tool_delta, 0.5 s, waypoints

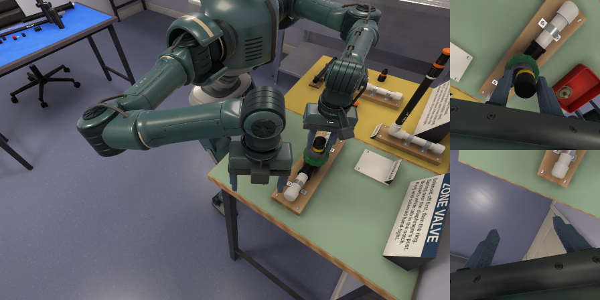R 44 456 272, 0 100 0, 100 0 -7, 86. L 224 506 422, 1 100 0, -98 0 21, 38. Base. Camera 638, -4 77 63, 100 6 0

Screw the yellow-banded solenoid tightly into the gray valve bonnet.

R501501500500500500500 L500501500500499373500
